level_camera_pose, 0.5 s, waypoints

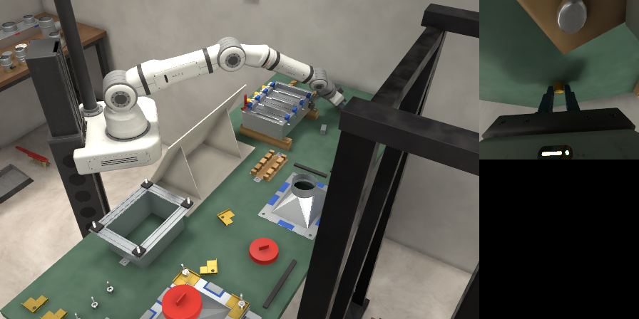R 419 1030 1570, 57 76 29, -46 0 89, 21. Base. Camera 1051, -1 64 77, 100 1 0
R605757643557576529454500589021 B500500500

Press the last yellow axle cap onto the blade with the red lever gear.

R605754643557576529454500589000
